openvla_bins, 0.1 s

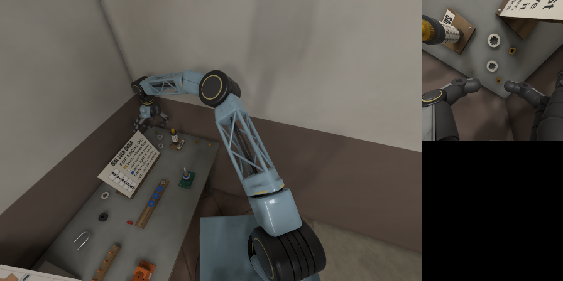R -350 -92 1004, -2 66 75, -96 19 -20, 43, tips 0 -35 158, 30 125 157, 0 32 160, -30 124 157. Base. Camera 819, 0 -64 -76

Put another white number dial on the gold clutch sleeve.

128 137 139 128 128 128 73 128 128 128 128 128 128 128 128 128 128 128 128 128 128 128
